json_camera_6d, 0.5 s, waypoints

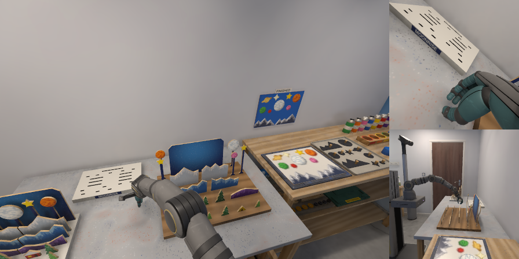R -264 352 845, -9 93 35, -27 -36 89, 13, tips 13 27 103, 18 51 104, 3 53 104. Base. Head -15 31. Camera 787, 0 -86 -51
{"arm": {"position": [-0.264, 0.352, 0.845], "rotation": [-0.957, 0.012, -0.289, -0.273, -0.362, 0.891], "gripper": 0.013, "thumb": [0.013, 0.027, 0.103], "index": [0.018, 0.051, 0.104], "middle": [0.003, 0.053, 0.104]}, "base": [0.000, 0.000, 0.000], "head": [-0.257, 0.534]}

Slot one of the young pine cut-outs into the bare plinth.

{"arm": {"position": [-0.267, 0.353, 0.844], "rotation": [-0.957, 0.012, -0.290, -0.275, -0.364, 0.890], "gripper": 0.017, "thumb": [0.013, 0.025, 0.104], "index": [0.018, 0.053, 0.105], "middle": [0.003, 0.054, 0.105]}, "base": [0.000, 0.000, 0.000], "head": [-0.257, 0.534]}
